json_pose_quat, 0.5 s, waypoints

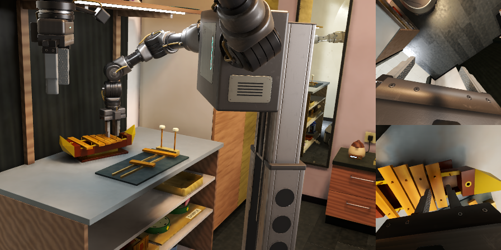R 443 -595 90, 0 0 -100, -82 -57 0, 37. L 497 393 467, 0 0 -100, 0 100 0, 110. Base. Camera 350 1194 588, -14 -96 -24, -99 13 5
{"right": {"position": [0.443, -0.595, 0.090], "rotation": [0.001, 0.886, -0.463, 0.000], "gripper": 0.037}, "left": {"position": [0.497, 0.393, 0.467], "rotation": [0.000, 0.000, -1.000, 0.000], "gripper": 0.110}, "base": [0.000, 0.000, 0.000]}

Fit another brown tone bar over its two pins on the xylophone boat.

{"right": {"position": [0.417, -0.561, 0.110], "gripper": 0.041}, "left": {"position": [0.496, 0.392, 0.467]}, "base": [0.000, 0.000, -0.001]}
